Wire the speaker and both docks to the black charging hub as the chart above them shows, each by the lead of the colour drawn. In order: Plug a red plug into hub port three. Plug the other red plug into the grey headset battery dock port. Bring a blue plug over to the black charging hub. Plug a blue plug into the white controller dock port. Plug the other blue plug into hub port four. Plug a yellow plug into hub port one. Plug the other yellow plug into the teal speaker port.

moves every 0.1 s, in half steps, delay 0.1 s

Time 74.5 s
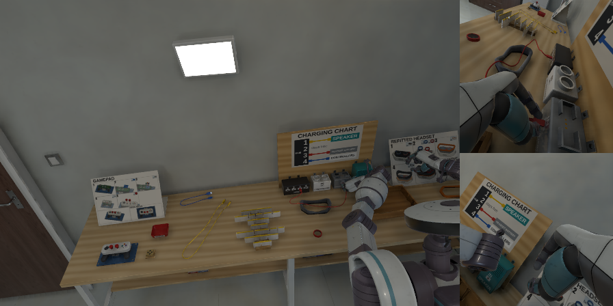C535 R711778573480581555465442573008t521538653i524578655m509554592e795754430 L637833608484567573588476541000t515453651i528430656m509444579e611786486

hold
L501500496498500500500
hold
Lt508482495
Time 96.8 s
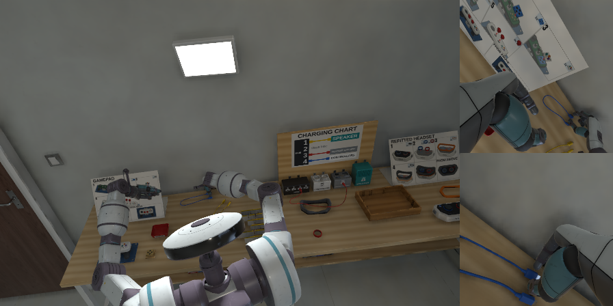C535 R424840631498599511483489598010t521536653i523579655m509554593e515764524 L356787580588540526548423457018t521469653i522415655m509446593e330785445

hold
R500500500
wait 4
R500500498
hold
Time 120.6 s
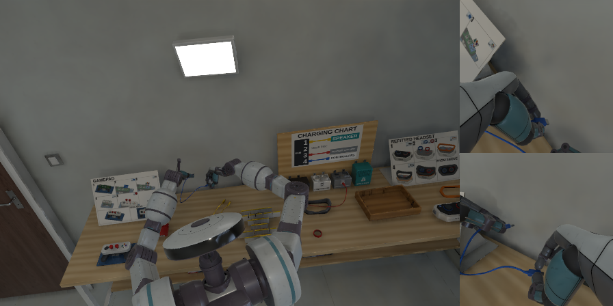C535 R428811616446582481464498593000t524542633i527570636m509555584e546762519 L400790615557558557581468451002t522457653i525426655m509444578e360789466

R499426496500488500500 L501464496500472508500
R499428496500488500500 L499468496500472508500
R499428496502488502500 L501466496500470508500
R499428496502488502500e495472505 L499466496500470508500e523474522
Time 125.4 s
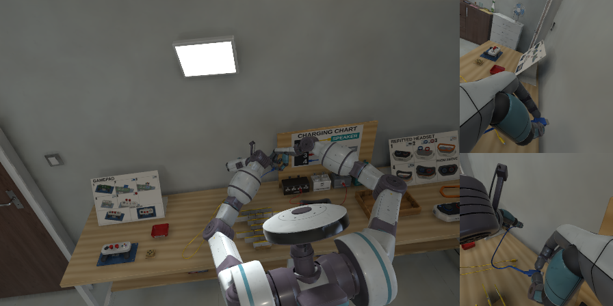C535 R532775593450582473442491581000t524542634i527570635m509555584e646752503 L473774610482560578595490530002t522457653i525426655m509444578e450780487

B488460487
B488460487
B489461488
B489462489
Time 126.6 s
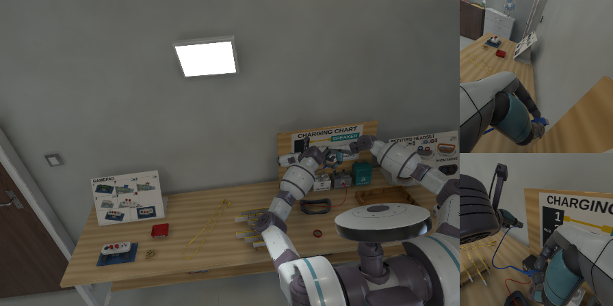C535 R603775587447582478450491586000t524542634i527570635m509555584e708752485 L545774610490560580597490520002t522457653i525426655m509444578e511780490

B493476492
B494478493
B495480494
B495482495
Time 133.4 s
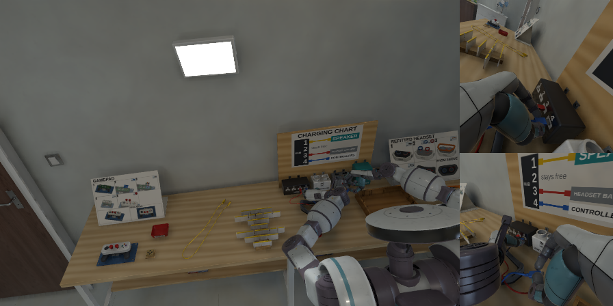C535 R632816579447582481453491588000t524542633i527570635m509555585e734770471 L579834602490555583599499512002t523457653i526426655m509444578e539808475

L500500502
L503498503499498496500
L503498505501496496500
L502498508501496496500
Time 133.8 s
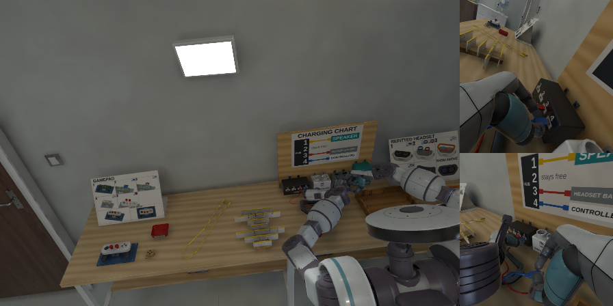C535 R632816579447582481453491588000t524542633i527570635m509555585e734770471 L579833602490555583599498513002t523457653i526426655m509444578e540807475

L502500508
L500500510
Lt502481494i502522492
hold
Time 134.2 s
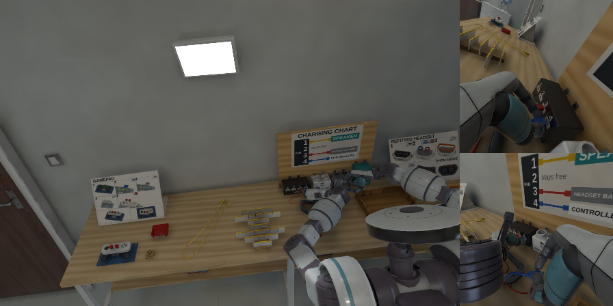C535 R632816579447582481453491588000t524542633i527570635m509555585e734770471 L579833603490555583599496515002t522457653i526426655m509444578e541807475

hold
hold
hold
L502504508501496494500
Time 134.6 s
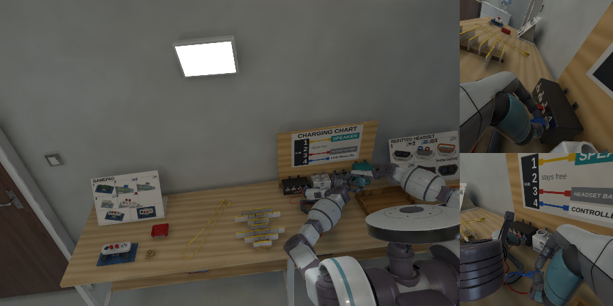C535 R632816579447582481453491588000t524542633i527570635m509555585e734770471 L579833603490555583599496515001t519457653i526426655m509444578e541807476

L502506510501492487500
L502506512501492487500
L503506514500496492500
L503504516
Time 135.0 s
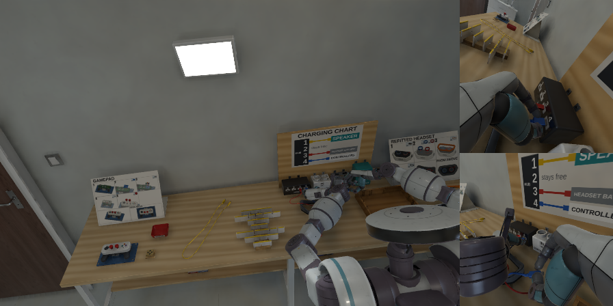C535 R632816578447582481453491588000t524542633i527570635m509555585e734770471 L579833604489555583598490520001t518456652i526426655m509444578e544807476

L501504516
L501504516
hold
hold
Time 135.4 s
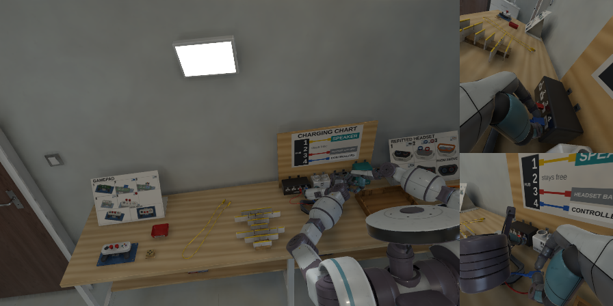C535 R632816578447582481453490588000t524542633i527570635m509555585e734770471 L579833604489555583597488520000t517456652i525426655m509444578e545807476

L501506514500496492500
L503508514501492487500
L503508514502496491500
L503508514501500496500
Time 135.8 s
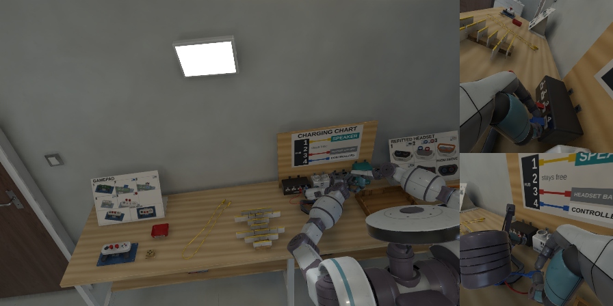C535 R632816578447582481453490588000t524542633i527570635m509555585e734770471 L579833604489555583596483524000t517456652i526426655m509444578e546807476

hold
hold
L503510514501496494500
L505512513502494489500
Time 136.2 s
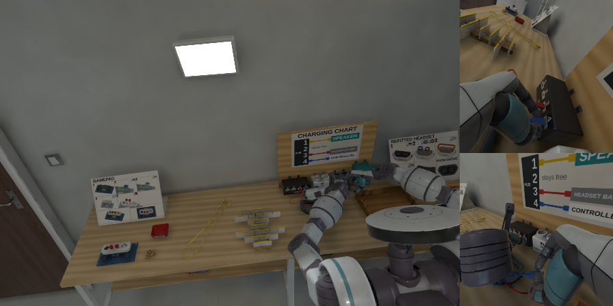C535 R632816578447582481453490588000t524542633i527570635m509555585e734770471 L579834604490555583595481524000t517455652i526426655m509444578e546807476

L505514513500496492500
hold
Rt501502499i500497499
hold
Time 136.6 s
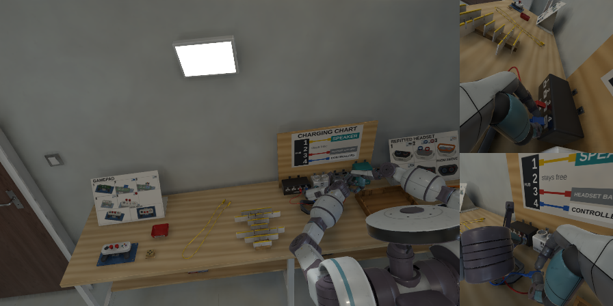C535 R632816578447582481453490588000t524542633i527570635m509555585e734770471 L580834605489555583593477528000t517455652i526426655m509444578e548807476

L502510512
hold
L502510512500500498500
L504512511500496492500
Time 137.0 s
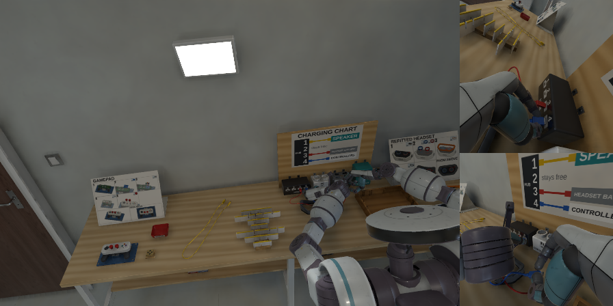C535 R632816578447582481453490588000t525542633i527570636m509555585e734770471 L580834605489555583593477528000t517455652i526426655m509444578e548807476

L504516511501494485500
L505516513499496488500
hold
L503514514500500498500
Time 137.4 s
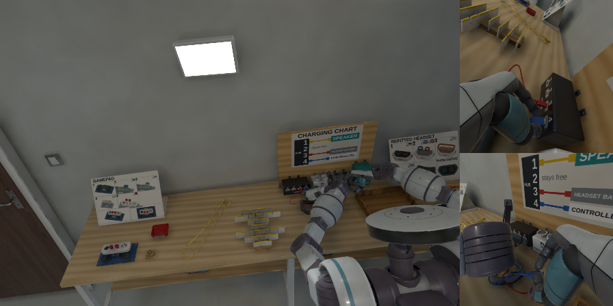C535 R632816578447582481453490588000t525542633i527570636m509555585e734770471 L580835605490555583590470531000t516455652i526426655m509444578e550807476

hold
L505514513
hold
hold
L505516513500496492500e509490506
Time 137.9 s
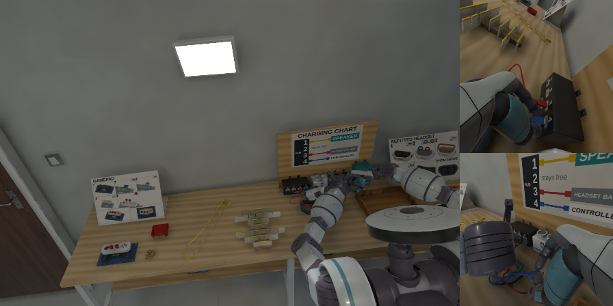C535 R632816578447582481453490588000t525542633i527570636m509555585e734770471 L580835605489554583590470531000t516455652i526426655m509444578e550807476

L505520515501492485500
hold
L505518515
hold
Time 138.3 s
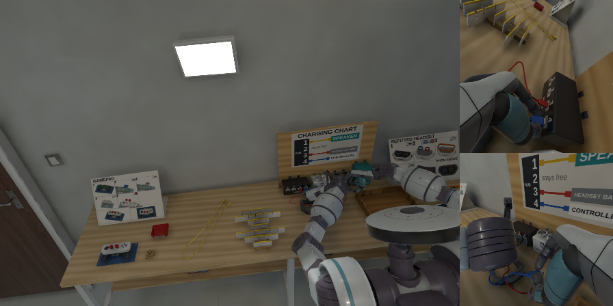C535 R632816578447582481453490588000t525542633i527570636m509555585e734770471 L580835605489554583587465535000t516455652i526426655m509444578e551806476

hold
L507518515500496490500e522502499
L508520517501492484500e536508495
L507520515499494488500e532506495
L507516513
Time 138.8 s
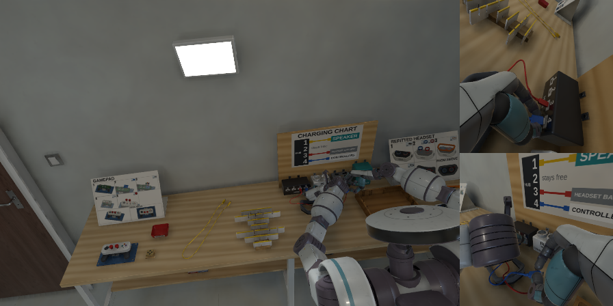C535 R632816578447582481453490588000t525542633i527570636m509555585e734770471 L580837606490555583583458537000t517452651i526427655m509444578e556807476

hold
hold
hold
hold
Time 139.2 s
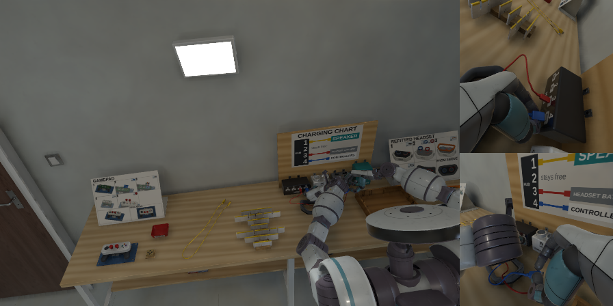C535 R633816579447582481453491588000t525542633i527570636m509555585e734770471 L581838607490555583582458538000t518448650i526433653m509444578e556807476

L499500504
L498498502
L497496503
L496494501
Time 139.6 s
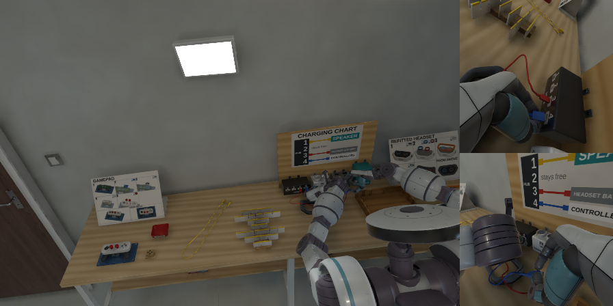C535 R632816579447582481453491588000t525542633i527570636m509555585e734770471 L581838607490555583582458538000t518448650i526433653m509444578e556808475

hold
hold
hold
hold
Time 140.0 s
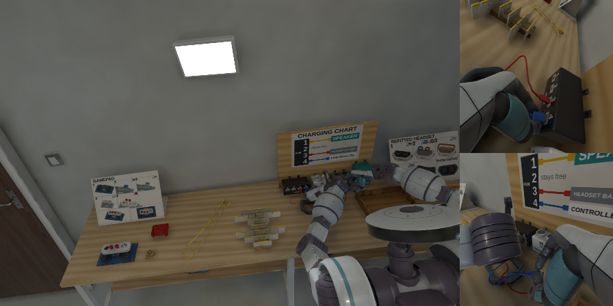C535 R632816579447582481453491588000t525542633i527570636m509555585e734770471 L581837607490555583582458538000t518449650i526434653m509444578e556808475

hold
L497496503494504499500e486486511
L495494503485508499500
L492492502484510499500t505488496m500500501
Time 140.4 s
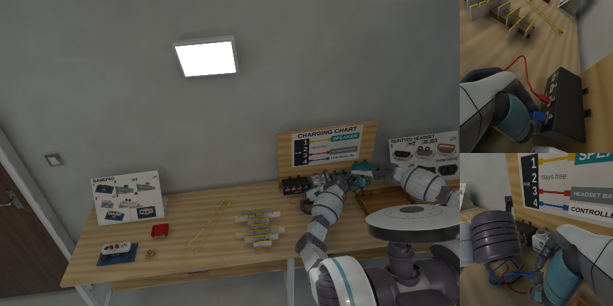C535 R632816579447582481453491588000t525542633i527570636m509555585e734770471 L581837607492558581583459538000t518449650i526435653m509444578e555807476

L495494503484510499500
L495494503484510499500
L495492503485508499500
L495496503492506500500
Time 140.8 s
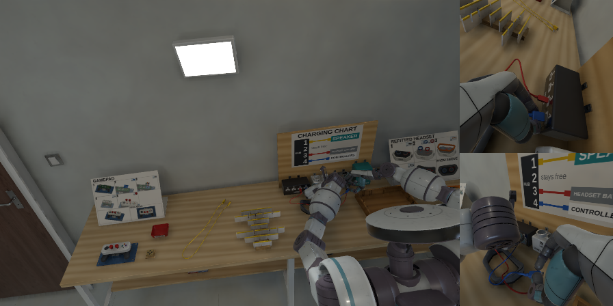C535 R632816579447582481453491588000t525542633i527570636m509555585e734770471 L580837606498567574585463536000t518449650i526435653m509444578e553804478

hold
hold
Li501513495
L497500505498500500500
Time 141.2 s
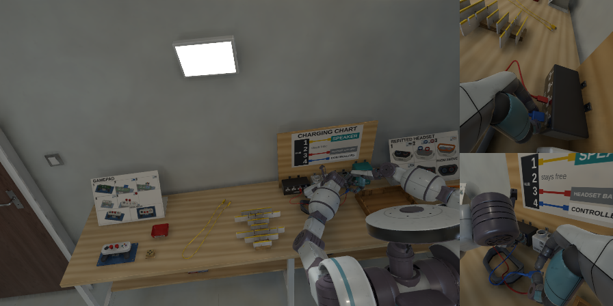C535 R632816579447582481453491588000t525542633i527570636m509555585e734770471 L580836606499569573586463535000t518449650i526435653m509444578e552804478

hold
L497498507498502500500
L496498509496502499500
L496498509496502499500
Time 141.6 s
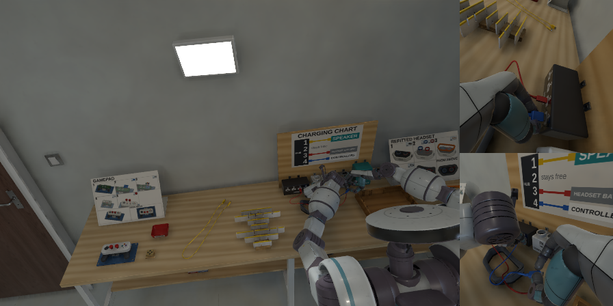C535 R632816579447582481453491588000t525542633i527570636m509555585e734770471 L580836607500570572586464535000t518449650i525435653m509444578e553803479

hold
L497498505498502500500
L497498505i503513495
hold
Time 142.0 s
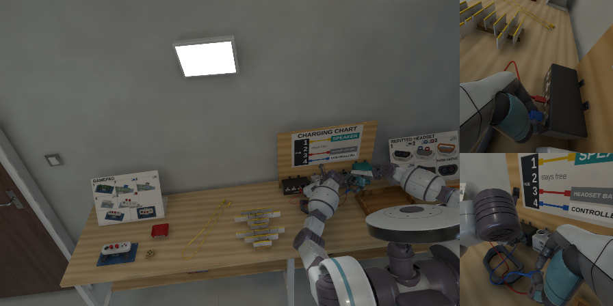C535 R632816579447582481453491588000t525542633i527570636m509555585e734770471 L580836607501571570587464535000t518448650i525435653m509444578e553802479

hold
L498500502t505488496i501514494
L500500500
L500498498
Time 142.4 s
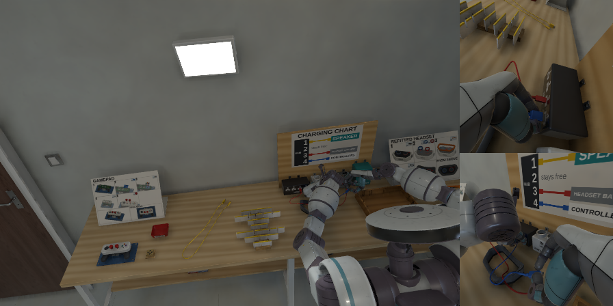C535 R632816579447582481453491588000t525542633i527570636m509555585e734770471 L580836607501571570587464535000t518448650i526436653m509444578e553802479

L499498496
hold
Lt505490497i502511496
L500500500t505496499i501505498
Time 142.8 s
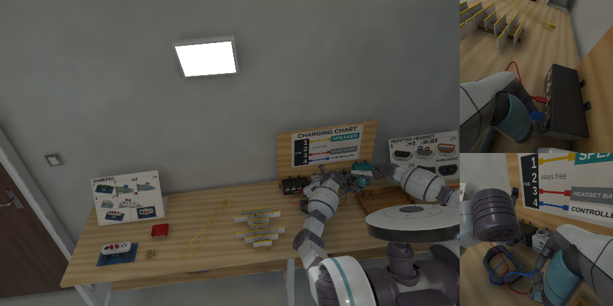C535 R632816579447582481453491588000t525542633i527570636m509555585e734770471 L580836606501571570587464535000t518449651i525436653m509444578e552803479

Lt504498500i500503499
hold
hold
L501498496
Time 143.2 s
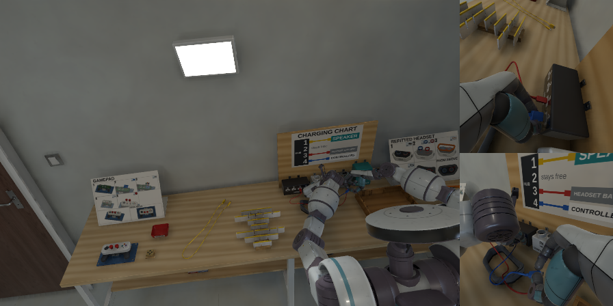C535 R632816579447582481453491588000t525542633i527570636m509555585e734770471 L580836606501571570587464535000t518450651i525435653m509444578e552803479

R502500500 L502496489
R510496500 L501492484500502500500t504496499
R520492500 L504486479500506502500
R533488499 L509472474503516505500e463516489
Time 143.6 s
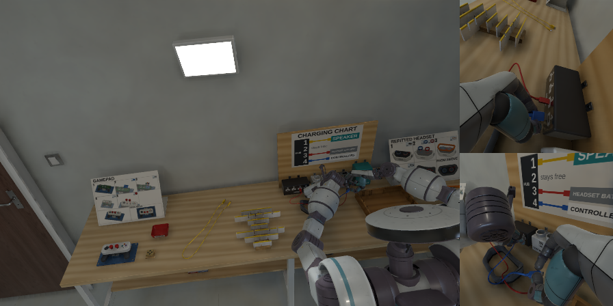C535 R634816579447582481453491588000t525542633i527570636m509555585e735770470 L580835604502571570587464534000t518450651i525435653m509444578e551804478

R543486499 L515456472504526507500e448516488
R547484500 L518448470504532509500t504495499i501505499e444514487
R545486499 L522450467504534509500t504493498i501507498
R545484501 L534460460504536511500t504491498i502509497
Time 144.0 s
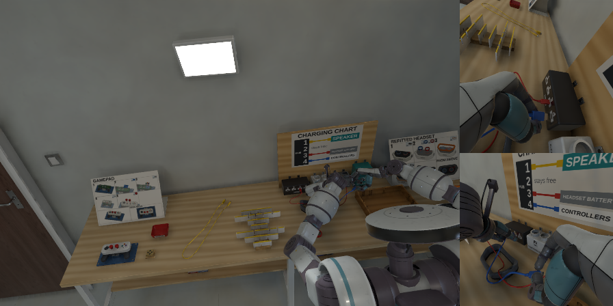C535 R643813579447582481454490588000t525542633i527570636m509555585e738769468 L584825597511569571594469515000t519450651i525435653m509444579e541808475

R547486500 L549474451504536511500t504488496i502511495
R547486500 L561484442506536509500t504486496i502513495e465520479
R547486500 L567490439506536509500t505485495i502515494e467518480
R547484498 L566494437504536509500e472516481
